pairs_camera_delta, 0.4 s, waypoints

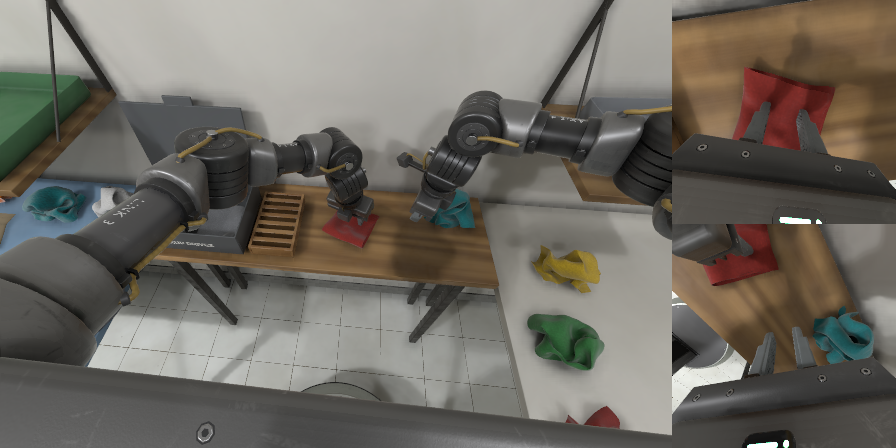R 200 -30 711, -5 40 92, 47 -80 37, 25. L 48 -18 826, 13 37 92, 89 37 -27, 38. Base. Head 6 54. Camera 680, 0 -58 -81

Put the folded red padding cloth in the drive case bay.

R: position x=+0 y=+0 z=+0 | L: position x=+0 y=+16 z=-10 rotation rx=-0.4 ry=+6.9 rz=+10.4 grip=-1 | base forward=+0 left=+0 turn_left=+0.0
